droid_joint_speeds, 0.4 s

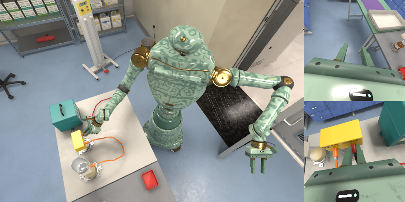R joints 13 21 4 103 16 -93 -106, 502 -478 127, 50 -54 -67, -74 -67 -1, 14. L joints 44 102 -55 123 -160 48 64, 464 520 306, 78 26 -57, 31 -95 0, 40. Torso joints 389. Base. Camera 773 19 1162, -53 -13 -84, -29 96 4

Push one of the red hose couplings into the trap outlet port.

[0.00, 0.01, 0.00, -0.01, 0.01, 0.02, -0.01, 0.59, 0.00, -0.01, 0.01, 0.00, 0.00, 0.01, -0.01, 0.63, 0.000, -0.001, 0.000, -0.001]
